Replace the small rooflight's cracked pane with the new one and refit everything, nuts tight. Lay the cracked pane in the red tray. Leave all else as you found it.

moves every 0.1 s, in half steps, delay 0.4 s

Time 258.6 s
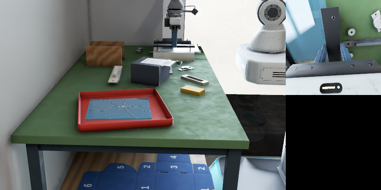C520 R536586639500600500496500400036e590453625

R500510500
R500512500
R500512500
R500510500
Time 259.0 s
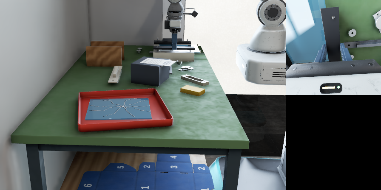C520 R536588639500600500496500400036e588454626

R500510500
R500510500
R500500500
hold
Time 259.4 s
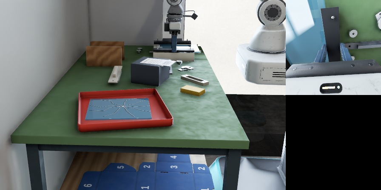C520 R535591639500600500496500400036e586456626

hold
hold
hold
hold
